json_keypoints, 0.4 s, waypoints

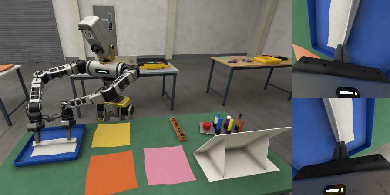R 572 -212 52, 35 18 -92, 82 42 39, 2. L 488 -50 52, 34 18 -92, -82 -42 -39, 2. Base. Camera 1097 652 738, -85 -27 -44, -30 95 1
{"right": {"points": [529.8, -233.2, 163.0, 562.7, -216.7, 48.2, 580.6, -207.4, 56.8]}, "left": {"points": [446.3, -70.9, 162.6, 478.7, -54.1, 47.8, 496.7, -44.9, 56.3]}, "base": [0.0, 0.0, 0.000]}

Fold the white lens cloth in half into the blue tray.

{"right": {"points": [514.2, -241.3, 143.1, 547.8, -224.4, 28.7, 564.2, -215.9, 36.5]}, "left": {"points": [430.7, -78.8, 143.2, 463.8, -61.6, 28.8, 480.3, -53.2, 36.5]}}
